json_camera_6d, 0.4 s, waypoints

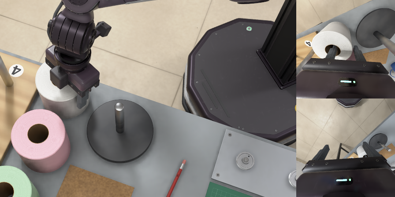R -59 -314 957, -4 41 91, 43 83 -36, 110. L -164 -12 1028, -15 51 84, 71 65 -27, 53. Camera 1020, 4 -41 -91
{"right": {"position": [-0.059, -0.314, 0.957], "rotation": [0.903, -0.377, 0.208, 0.429, 0.829, -0.359], "gripper": 0.110}, "left": {"position": [-0.164, -0.012, 1.028], "rotation": [0.688, -0.561, 0.461, 0.711, 0.649, -0.272], "gripper": 0.053}}

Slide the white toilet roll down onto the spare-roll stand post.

{"right": {"position": [-0.059, -0.314, 0.957], "rotation": [0.903, -0.376, 0.209, 0.429, 0.829, -0.359], "gripper": 0.110}, "left": {"position": [-0.165, -0.012, 1.028], "rotation": [0.688, -0.561, 0.460, 0.711, 0.649, -0.271], "gripper": 0.033}}
